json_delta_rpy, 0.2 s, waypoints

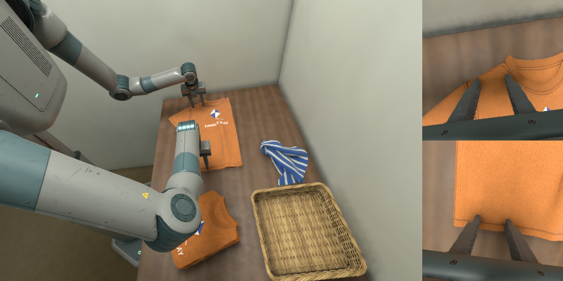R 436 -64 15, 0 0 -100, 98 -20 0, 50. L 522 356 16, 4 20 -98, 98 -20 0, 50. Base. Camera 457 -519 764, 7 61 -79, 96 -27 -12

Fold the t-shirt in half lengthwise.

{"right": {"position": {"x": 0.9, "y": 0.3, "z": -2.8}, "rotation": {"roll": 0.0, "pitch": 0.2, "yaw": 0.0}, "grip": 0.33}, "left": {"position": {"x": 0.5, "y": -1.1, "z": -1.0}, "rotation": {"roll": -0.1, "pitch": 0.1, "yaw": 0.0}, "grip": 0.33}}
